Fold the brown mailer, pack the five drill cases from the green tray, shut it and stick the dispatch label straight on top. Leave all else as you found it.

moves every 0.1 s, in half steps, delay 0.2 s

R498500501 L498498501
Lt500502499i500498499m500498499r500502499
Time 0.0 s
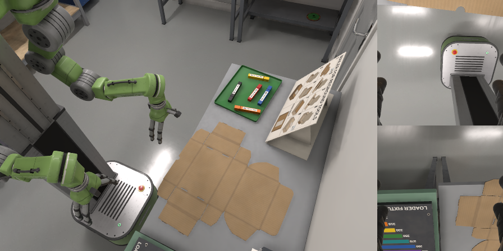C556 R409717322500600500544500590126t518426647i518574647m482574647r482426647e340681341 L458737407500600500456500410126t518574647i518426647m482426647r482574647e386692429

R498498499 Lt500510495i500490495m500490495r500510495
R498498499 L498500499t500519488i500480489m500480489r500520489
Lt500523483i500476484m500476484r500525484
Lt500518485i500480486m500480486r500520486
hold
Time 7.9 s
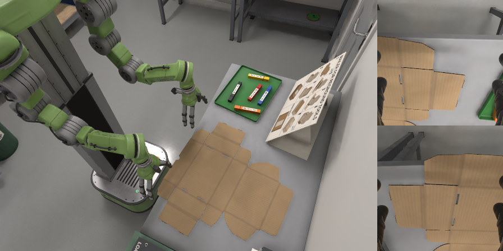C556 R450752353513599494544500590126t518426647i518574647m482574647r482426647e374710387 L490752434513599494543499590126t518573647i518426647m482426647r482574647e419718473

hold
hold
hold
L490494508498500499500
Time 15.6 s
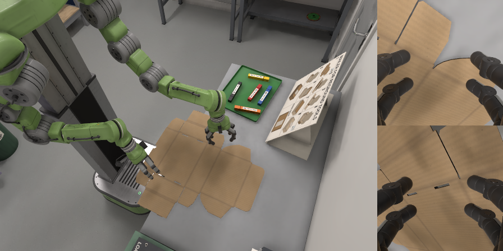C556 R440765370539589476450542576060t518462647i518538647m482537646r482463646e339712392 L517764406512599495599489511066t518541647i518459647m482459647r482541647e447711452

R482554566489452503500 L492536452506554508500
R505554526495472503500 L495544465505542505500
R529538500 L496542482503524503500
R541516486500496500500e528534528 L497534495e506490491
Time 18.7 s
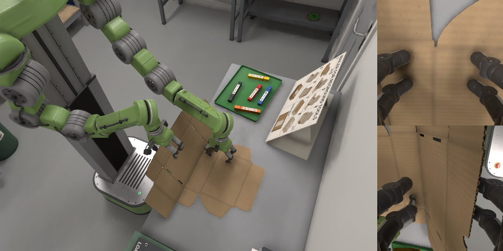C556 R466731375515599500411514543060t518462647i518538647m482538647r482462646e384701387 L515775391500600500590500456065t518541647i518459646m482459646r482542647e456700439

R538482481m500498500
R490502506 Lr500501500
R442524530 Lr500501500
R414542543
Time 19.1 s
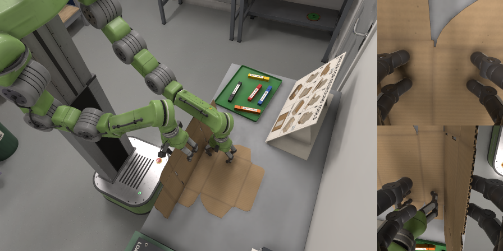C556 R478725369515599500411513543060t518462647i518538647m482538647r482462646e399694383 L515775391500600500590500456066t518541647i518458646m482458647r482541647e456700439

R407558545
R414570543
R421582539
R428580534502500507500 L499492510t500505500i500493501m500495500r500505500
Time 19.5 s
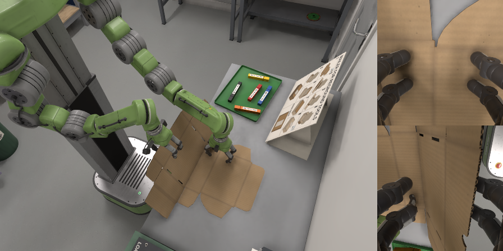C556 R461734377516599500411515543060t518462647i518538647m482538647r482462646e383702387 L515775391500600500590500456065t518541647i518460647m482459647r482542646e456700439

R436562530508500517500m500499500 L498452522t500511500i500485500m500488500r500512500
R447526527511500522500t500495500i500505500m500505500r500495500 L500414539t500515500i500482499m500483500r500516500
R457484521511500522500t500490500i500510500m500511500r500490500 L498404560t500512500i500488499r500512500e483520539
R479450507508500515500 L494414577i500495500m500493500r500506500e487522540
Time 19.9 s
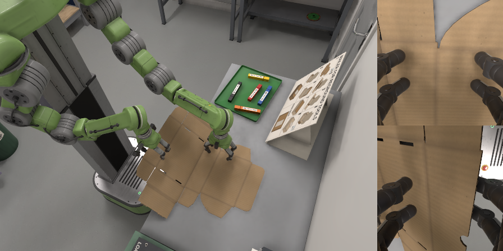C556 R447749384509600503410507543060t518462647i518538647m482537647r482462646e368709389 L515769394500600500590500456082t518548647i518450647m482453647r482549647e455702441

R514428481504500507500 L491426587
R542426460 L487442594
R557434443 L481454601
R563450434 L472472604
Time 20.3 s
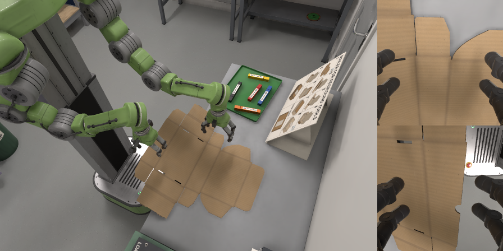C556 R445738383501600508410497544078t518453647i518547647m482547647r482453646e371701389 L514752409501600499590498456099t518557647i518442647m482443647r482557647e451707450

R566462427 L461492603
R568474425496500499500 L451518595
R571486424495500496500 L447548579
R572496424493500494500 L453576558
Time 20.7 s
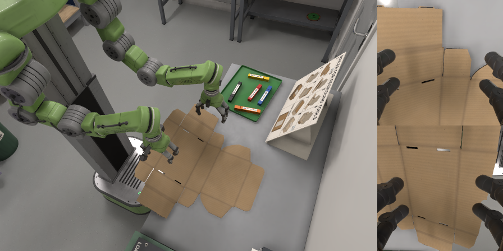C556 R459728369500600508410496543079t518452647i518547647m482547647r482453646e386691384 L507748430501600499590498456099t518557647i518442647m482443647r482558647e443711461

R572504424491500494500 L465596536
R574512427491500494500 L478596519
R577518430492500492500 L489582509
R578524434492500492500e561492467 L495560503
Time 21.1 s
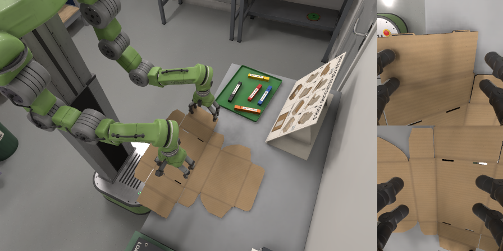C556 R474728353501600504410499543079t518452647i518547647m482547647r482453646e402688377 L499765440500600499590500456099t518557647i518442647m482443647r482558647e431720469

R578530436492502492500 L496544501
R578536442492502492500 L496530501
R581542447490500491500 L495522503m500501500
R569540461492500492500 Li500502500
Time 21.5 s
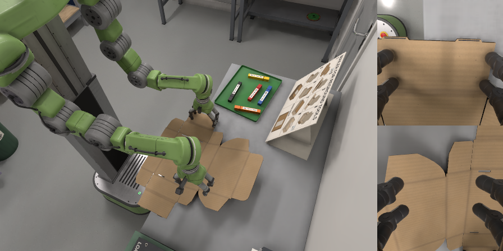C556 R491734339504600500410504544079t518452647i518547647m482547647r482453646e416686369 L499775441501600500590499456100t518557647i518441646m482441646r482557647e428724471

R540524482 Li500502500m500502500
Li500503501
Li500504501
Li500505502m500504502r500502501
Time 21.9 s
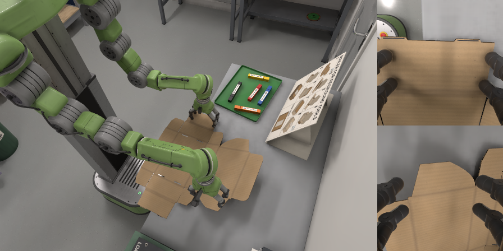C556 R502740332507600497410508543079t518452647i518547647m482548647r482453646e427683364 L499776441500600500590499456101t518557647i518440646m482440646r482556646e428723470

Li500505502
R504500501 Li500505502m500504502
R506502502 Li500505502
Li500506501m500505501
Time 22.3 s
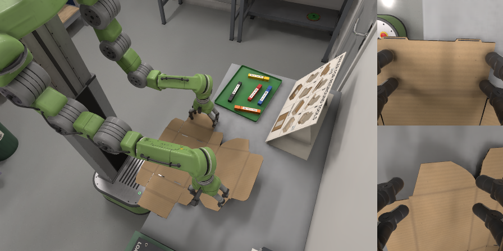C556 R502740332508600496410509543079t518452647i518547647m482548647r482453646e426684364 L499776441500600500590500456101t518557647i518441646m482441646r482557646e428723470

hold
Li500507501r500502500
hold
R502504501 Li500507502m500505502
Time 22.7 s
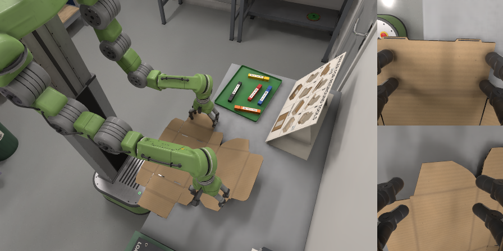C556 R502740332508600496410509543079t518452647i518547647m482548647r482453646e427684364 L499776441500600500590500456100t518557647i518441646m482441646r482557646e428723470

R509524496 Li500507502m500505502
R517550490 Lr500502501
R522564489 Li500508502m500506502
R520566489 Lm500506501
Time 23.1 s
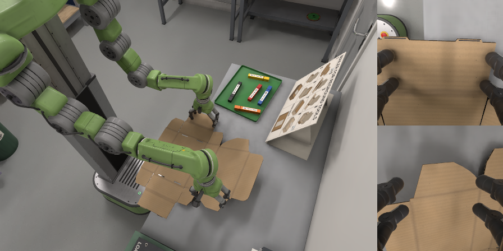C556 R503743331508600496410509543079t518452647i518547647m482548647r482453646e427684364 L499776441500600500590500456100t518558647i518441646m482442647r482558646e429723470

R512566493 Lr500502501
R505566497
R483554508 Li500509501
R464538519
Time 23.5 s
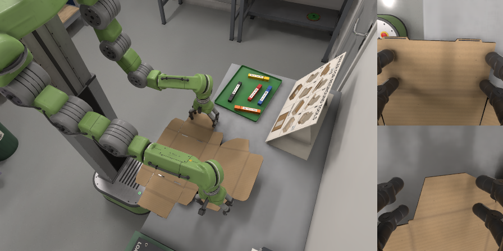C556 R506756329507600496410508543079t518452647i518547647m482548647r482453646e432684362 L499775441500600500590500456100t518558647i518441647m482442647r482557647e429723470

R466522518 Lm500507501
hold
hold
R501504502499500502500r500505501 Li500508502
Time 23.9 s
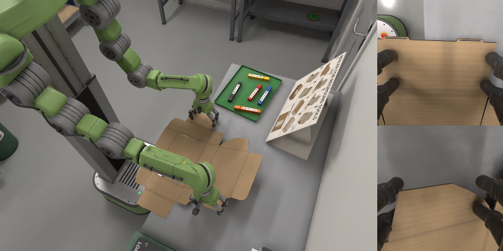C556 R501764331509600496411510544079t518452647i518547647m482548647r482449646e426692364 L499775441500600500590500456099t518557647i518442646m482442646r482558647e428723470

Li500509502
R498498506r500506501
R482466514r500506501 Lr500501500
R460430524r500507501 Lr500501500
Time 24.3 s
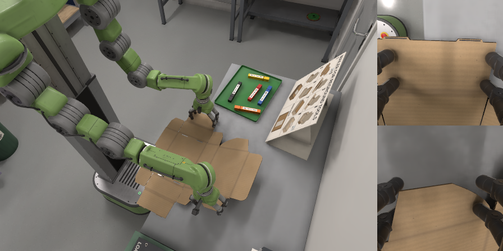C556 R501764331508600496411509544079t518452647i518547647m482548647r482449646e426692364 L499775441500600500590500455099t518557647i518442646m482442646r482558647e428723470

R442412532 Lr500501500
R432416537r500508501
R424428544 Li500510502r500500501
R417442546 L495522503m500506502
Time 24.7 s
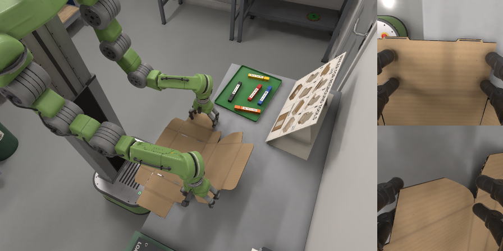C556 R494752335510599495411511544079t518452647i518547647m482548647r482450647e417696368 L499776441500600500589500455100t518557647i518442646m482442646r482558646e428723470

R410460550r500507500
R403476550
R401494552r500504500 Lr500499501
R401508552 Lr500499500
